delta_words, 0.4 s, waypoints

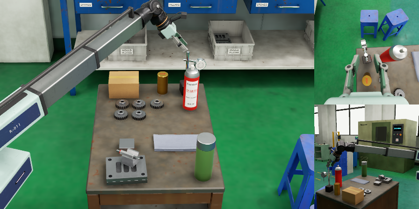R 132 1014 1871, 64 77 0, 1 0 -100, 40. Base. Camera 1263, 1 58 81, 100 -1 0

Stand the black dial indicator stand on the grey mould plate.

R right 19 down 36 away 1 tipaway 0 B500500500
